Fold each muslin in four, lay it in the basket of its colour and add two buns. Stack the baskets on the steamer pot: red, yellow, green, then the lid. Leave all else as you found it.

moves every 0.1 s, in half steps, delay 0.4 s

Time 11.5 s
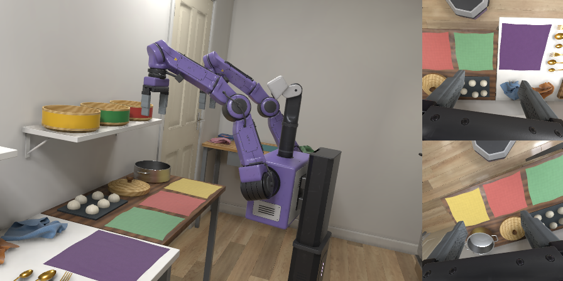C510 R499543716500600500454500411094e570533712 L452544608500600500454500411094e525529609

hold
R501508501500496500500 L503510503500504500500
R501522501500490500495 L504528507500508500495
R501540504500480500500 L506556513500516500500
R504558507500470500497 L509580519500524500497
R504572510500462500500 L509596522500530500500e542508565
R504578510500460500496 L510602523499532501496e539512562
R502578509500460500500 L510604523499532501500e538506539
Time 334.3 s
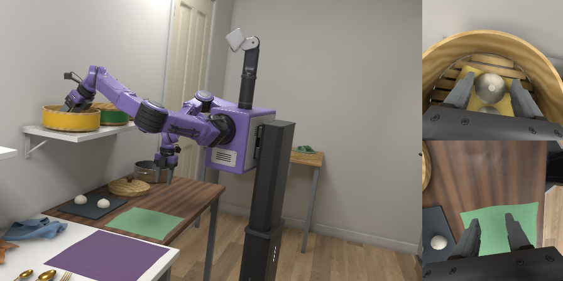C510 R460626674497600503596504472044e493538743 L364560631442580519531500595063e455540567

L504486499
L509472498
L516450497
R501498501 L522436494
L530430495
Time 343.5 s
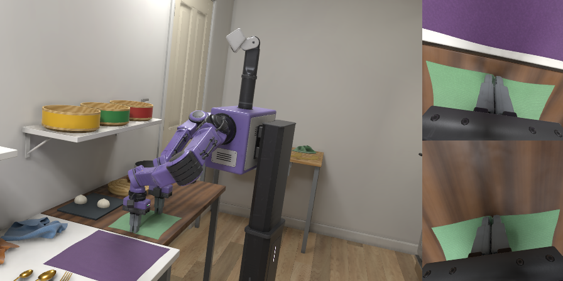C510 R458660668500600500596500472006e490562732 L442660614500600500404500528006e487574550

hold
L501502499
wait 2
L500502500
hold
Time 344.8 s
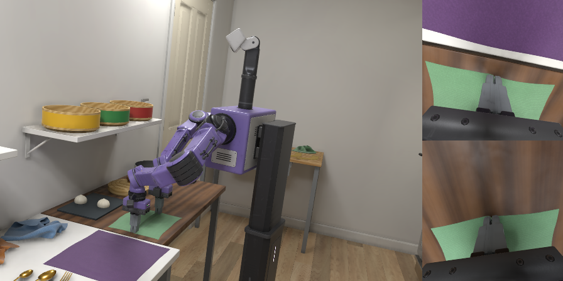C510 R458660668500600500596500472002e490562732 L442660614500600501404500528002e487574550

R492440510 L492440512e496490498
R492442512 L492442515e489490502
R492444518 L489444521e481490503
R490446525 L489446526
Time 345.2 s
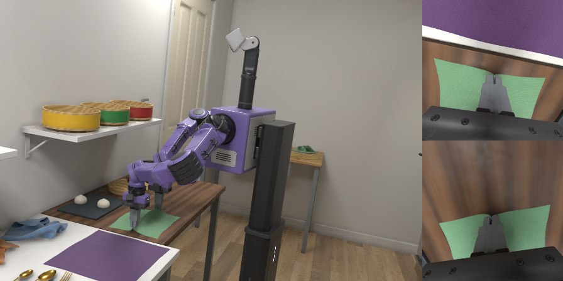C510 R457654669500600500596500472002e490560735 L441653615500600501404500528002e488574549

R491448532 L490448533500502500500
R491450538500502500500 L489448539
R492454542 L490452546
R493460549 L493458552
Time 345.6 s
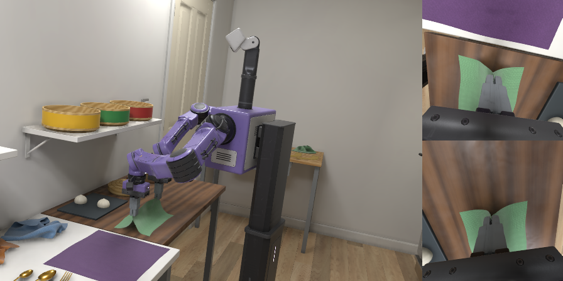C510 R455643671500600500596500472002e490553738 L440643618500600501404500528002e486572549

R498466555e517480549 L497466559
R506474564e521484556 L504476564
R512484570e525488561 L510484571
R517492576e528488561 L516490572
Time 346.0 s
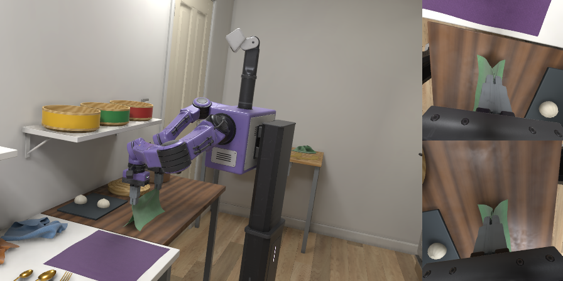C510 R454635678500600500596500471002e492547744 L438634625500600501404500529002e478566551

R520498576e532490563 L519496575
R521500575e534494561 L521500575
R523502573 L521502575
R521502575 L523502576
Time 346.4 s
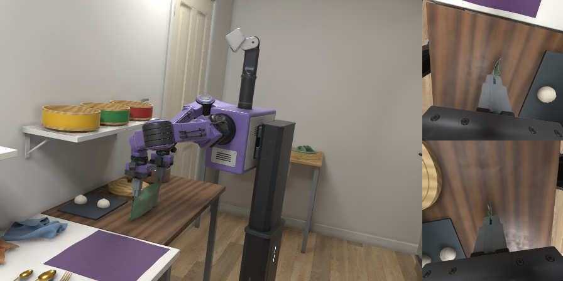C510 R455630689500600500596500471002e495543753 L438630636500600500404500529002e463552558

R521502575 L521502575
R521500575e544498555 L523500576
R521500575e545502553 L521500575
R523500573e547500549 L521500575500502500500
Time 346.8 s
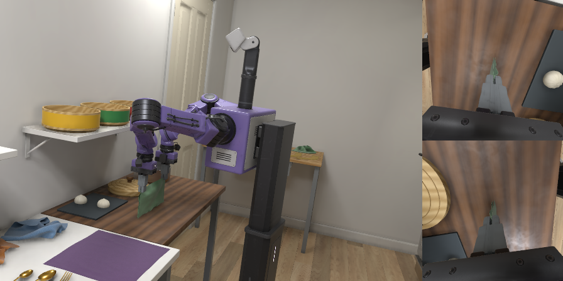C510 R458630702500600500596500471002e501542764 L442630649500600500404500529002e450538572

R523500573e550502549 L521500575
R521502575500502500500 L520500573
R520500573 L522500572
R518502562 L519502561e488500562
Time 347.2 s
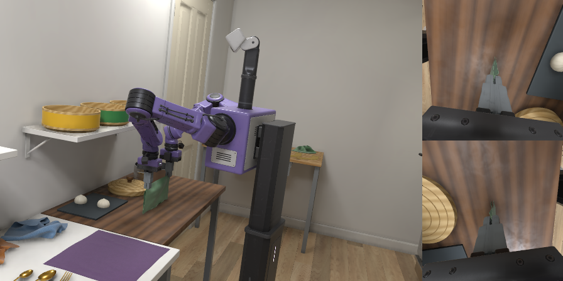C510 R462630715500600500596500471002e509541774 L446630662500600500404500529002e443532588

R515500546 L513500547503500500500
R508500527 L507500526
hold
hold
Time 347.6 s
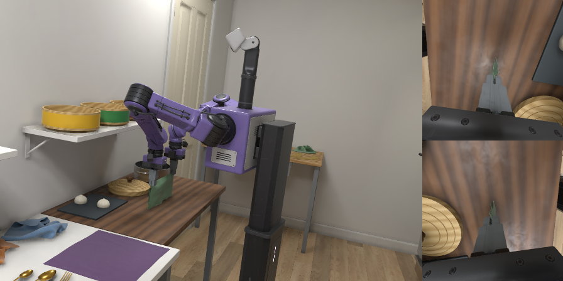C510 R466631728500600500595500470002e518541783 L449630675500600499405500530002e438530604

L500500500
hold
hold
hold
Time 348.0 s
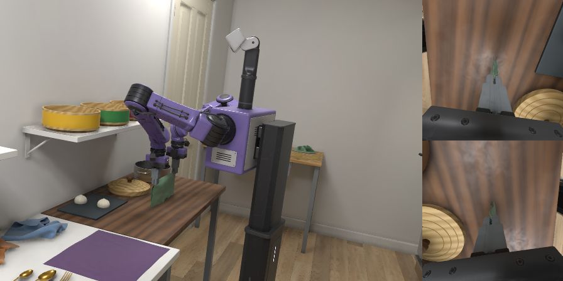C510 R467631733500600500595500470002e523541786 L451631680500600501405500530002e437530610

hold
R507506496 L506504497500500503500
R513512494500500503500 L512512495501500504500
R523522493503500506500 L523520493501500507500
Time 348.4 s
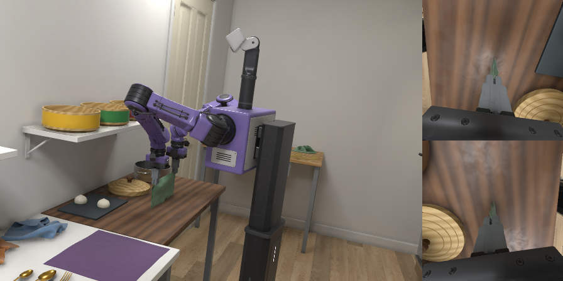C510 R467631733500600500595500470002e522541786 L451631680500600501405500530002e437530610

R530526492504500510500 L529528490502500509500
R534530491504500510500 L533530489504500510500
R535532488504500513500e512516511 L535532488505500512500
R535532488504500513500 L536530489505500512500
R535532488504500513500 L536532489504500513500
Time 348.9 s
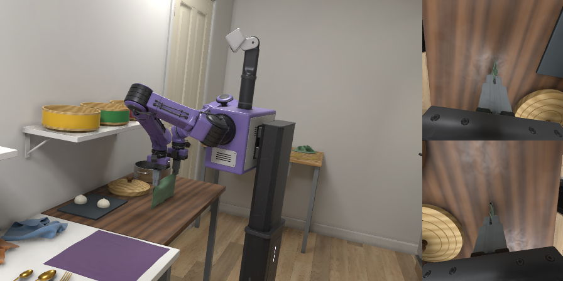C510 R469632732498600500595502470002e523542787 L452632679498600501405498530002e437530611

R536530489504500513500 L536530489505500514500e494516532
R536532489504500513500 L536532489505500514500e493522534
R536530489505500514500 L536530489505500514500
R533532489504500513500 L533532489504500513500
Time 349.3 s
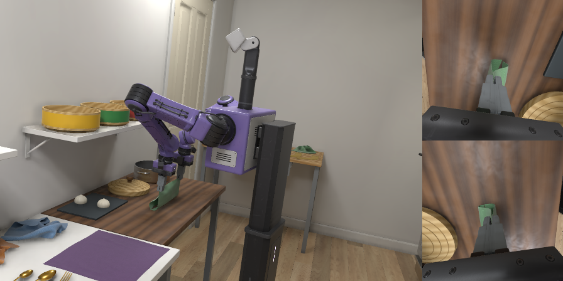C510 R476639730490599503595510470002e525544788 L459638677491599504405490529002e437531616

R532534490504500513500 L533534489504502513500
R529534490504500513500e501538501 L530536489504500513500
R530536489505500512500 L529536490504500513500
R529536490505500512500 L529536490505500512500
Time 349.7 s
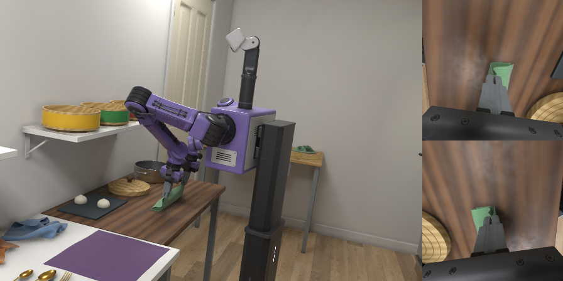C510 R481643729483598505594518470002e526547789 L464643675483598506406482529002e436534621

R529538490504500510500 L529538490504500510500
R527538492502500509500 L529538490
R523534493 L523534493
R519526494 L517526495
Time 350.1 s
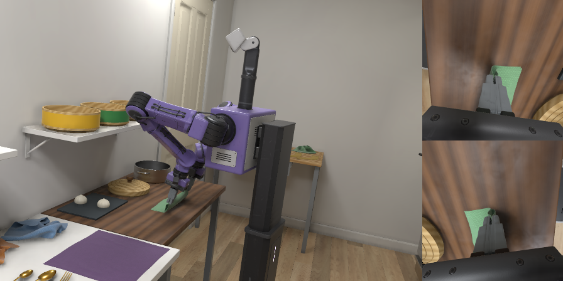C510 R487650727476597507592525471002e526552789 L470650673475597508408474529002e436540629

R510516496 L510516496
hold
hold
hold
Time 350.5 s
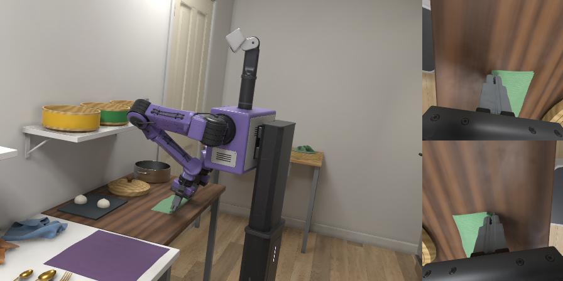C510 R491656725471595509591531471002e525558789 L475656672471595509409469528002e436548636

hold
R504498499499500496510 L504500499500500497510
R509498498498500491522 L509498498499500493522e495500486
R514498495495500486500 L514498495496500487500
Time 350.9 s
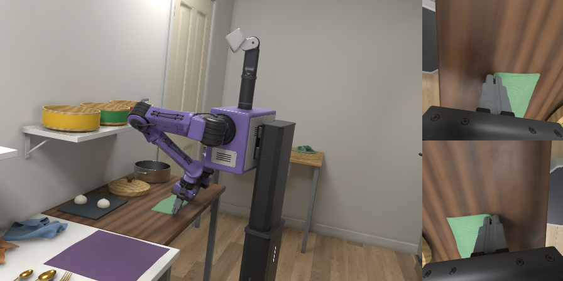C510 R493658725471595509591531471002e525560788 L476658672471595510409469528002e436550637

R519498494494500481510 L519498494494500481510
R526496490493500477500e503490503 L525496491491500475500
R530492492492500473506e500484500 L529492490492500473506
R529478490490500471500e504476504 L527478492490500471500
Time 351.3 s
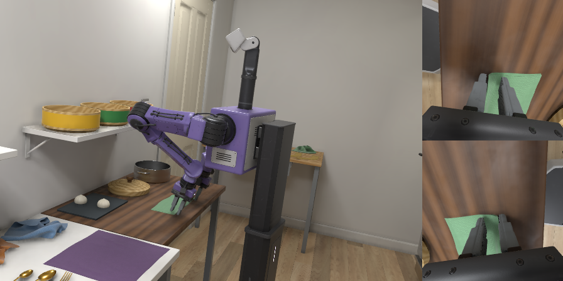C510 R494658725474596508592528471024e525559788 L477658671473596509408472528024e436550636

R522462494492500473504 L522462494492502473504
R511452501494500478500 L511452503493508480500
R502450511495500486500 L499450511495516486500
R499460523 L493462519496526493500
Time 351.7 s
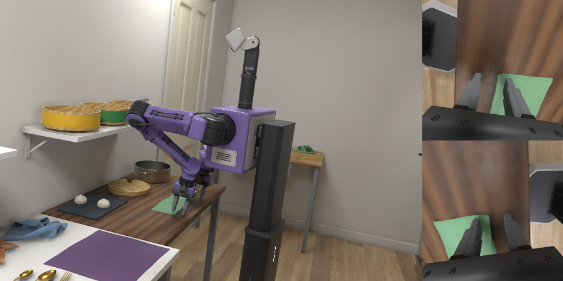C510 R498657723487599504595513470040e525557789 L481657670487599504405487529040e435548633

R497472530 L489476523499536496500e504476499
R498484534 L489486526500544500500e503490506
R497488535 L487490528500548500500e502496509
R497490535 L487492528500548500500e502496509
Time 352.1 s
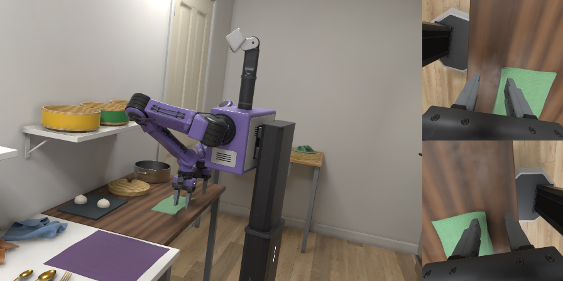C510 R500649724499600500595501470044e526550790 L483649670500600501406499535044e435541628

R497488535 L489492529500548500500e504496513
R498488537 L489492529500546500500e502496509
R500488535 L489492529500546500500e504498513
R498488537 L489492529500546500500e501500507
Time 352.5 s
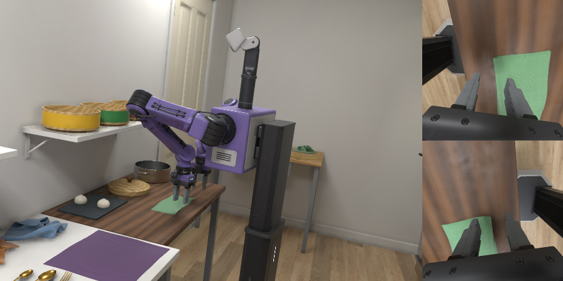C510 R499646730500600499595500470044e532547792 L481646675500600500419500558044e436537628

R497488535 L489492529500548500500
R497490535 L489492529500548500500
R497488535 L489490529500548500500
R498488537 L489492529501546501500
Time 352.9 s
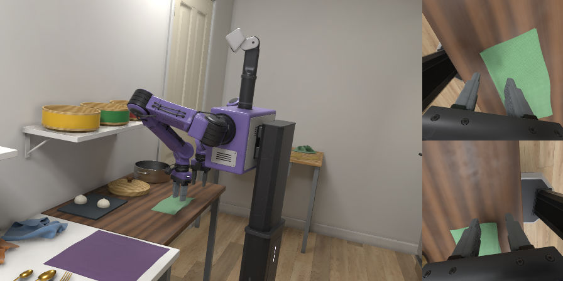C510 R499644736500600499595500470044e539545795 L479645680501600500438500579044e436537630

R498488537 L489492529501546501500e498508504
R498490537 L490494528500546500500
R495490537e531502504 L490498528500548500500
R493488544e537504505 L491510535500548500500
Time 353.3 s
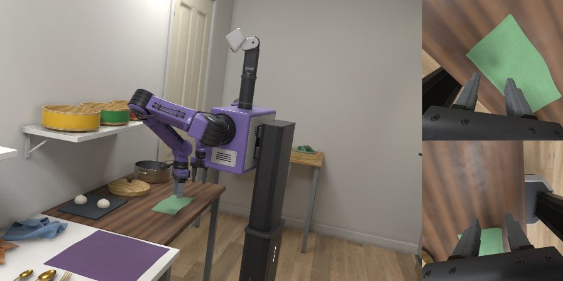C510 R498642742500600500595500470044e545544797 L477643685501600500464501593044e437537632

R490488555e538506503 L492522545500548500500
R487488563e541504504 L493534549500546500500
R485488564e534502502 L494538551500544500500
R487490555e524506500 L495534542501538499500
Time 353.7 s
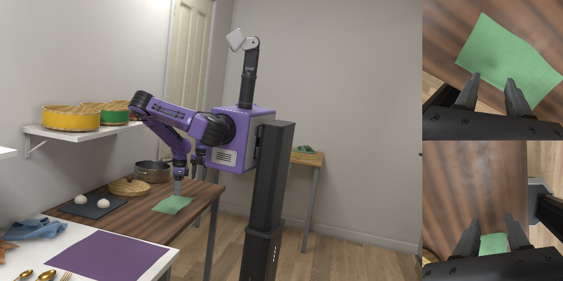C510 R498640749500600500595500470044e552544798 L475643690500600500492500600044e437538633

R492492542 L496526531503530500500
R494496524501500499500 L499516517503518500500
hold
R499498501 L500502503500502500500
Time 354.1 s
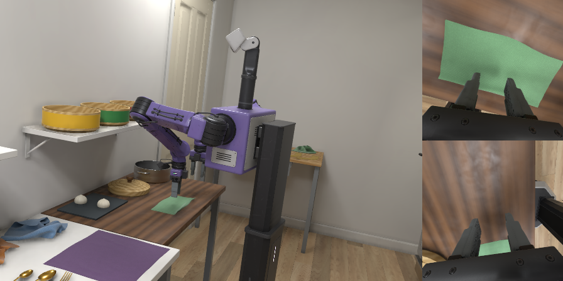C510 R495638759500600499595500470044e559544799 L473648699500600499519501598044e437544639

hold
hold
L499506499500498500500
L499514499500498500503
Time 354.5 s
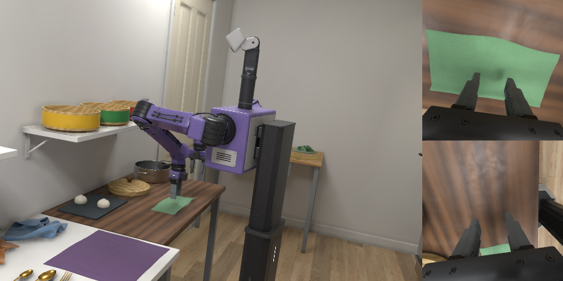C510 R494637764500600500595500470044e561545799 L473651702500600500530500595044e438548642

L496526498500498500500
L494534500500498500500
L494532500
L497526500500498500500
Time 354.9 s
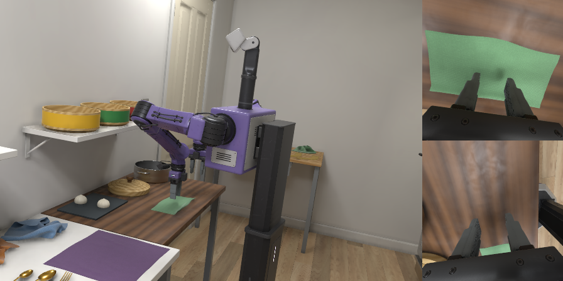C510 R494637764500600500595500470044e561545799 L473652702501600500530500596044e438548642

L499518499
L499516499
L500514500
L500510500
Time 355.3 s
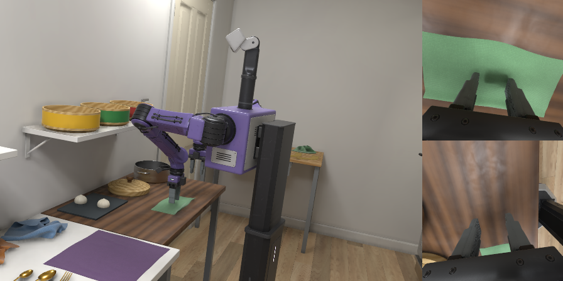C510 R494637764500600500595500470044e561545799 L472657702501600499529500596047e438551644

L500506500
L500504500500500500497
hold
L500504500500500500490
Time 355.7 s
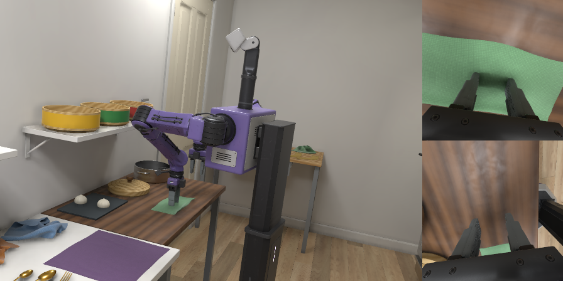C510 R494637764500600500595500470044e561545799 L472660702501600500528500596047e439553644

hold
L501504499500500500510
hold
hold
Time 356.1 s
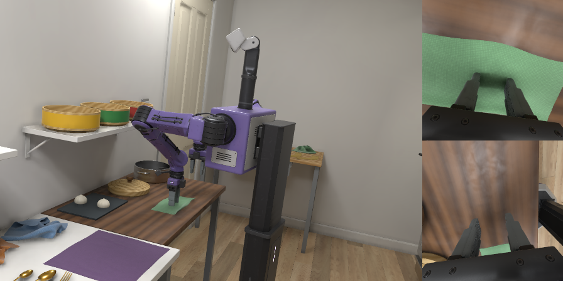C510 R495637764500600500595500470044e561545799 L472660702501600500528500596036e439554644

hold
L500504500500500500490
L500504500500500500490
hold
L499504499500500500503
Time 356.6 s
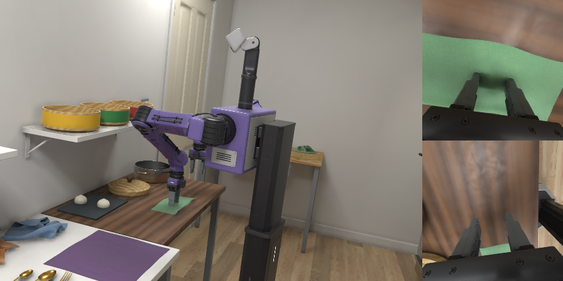C510 R494637764500600500595500470044e561545799 L472660702500600500528500596046e439553645

L499504499500500500495e497506494
Le497506494
hold
hold
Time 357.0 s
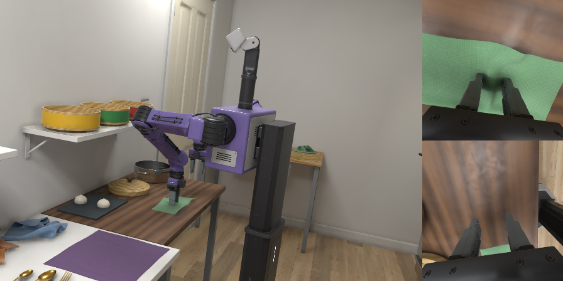C510 R495637764500600500595500470044e561545799 L472660702500600500528500596039e439553645

hold
L501504499500500500493
hold
hold
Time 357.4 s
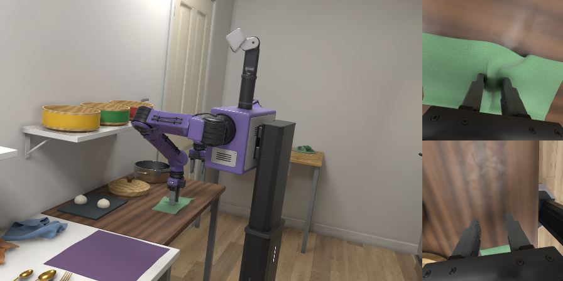C510 R494637764500600500595500470044e561545799 L472660702500600500528500596032e439554644

hold
L500504500499500499493
hold
hold
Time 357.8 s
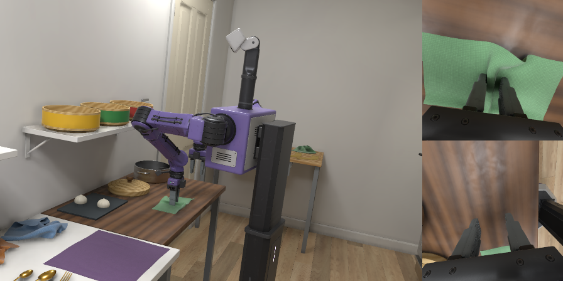C510 R494637764500600500595500470044e561545799 L472660702500600500528500596025e439554644

hold
L499502499500500500493
hold
L499504499
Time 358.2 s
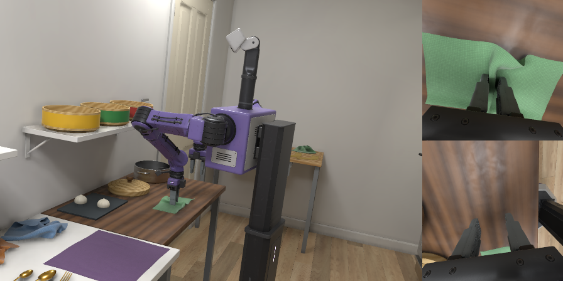C510 R495637764500600500595500470044e561545799 L472660702501600500528500596018e439554644

R500500500
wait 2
L499498499500502500504
L499492499500502500524
L499486499
L500482500500500500522
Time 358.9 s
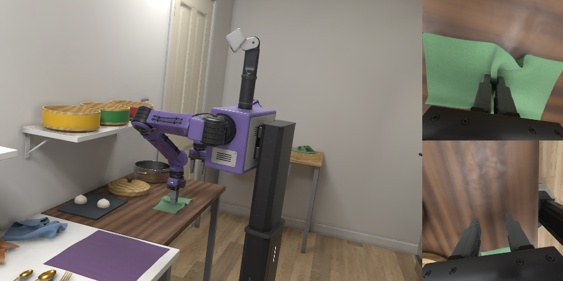C510 R495637764500600500595500470044e561545799 L472660702501600500528500596012e439554644

L501484499
L501488499500498500520
hold
L500498500
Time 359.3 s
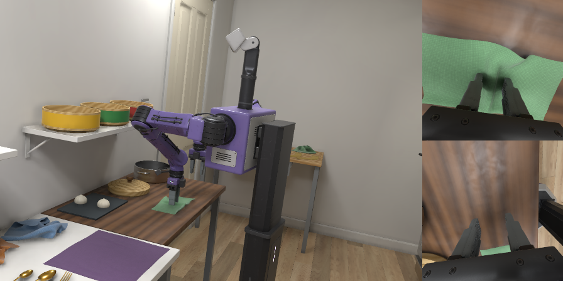C510 R494637764500600500595500470044e561545799 L472659702501600500529500596036e438553644

L500506500
L500512500
L500516500
L500516500
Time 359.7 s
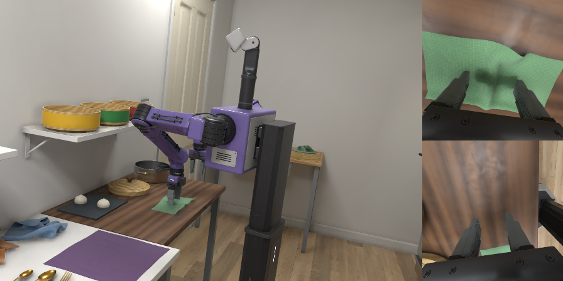C510 R494637764500600500595500470044e561545799 L472657702501600500528500596078e438551643

L500514500
L500512500e501514501
Le500508500
hold
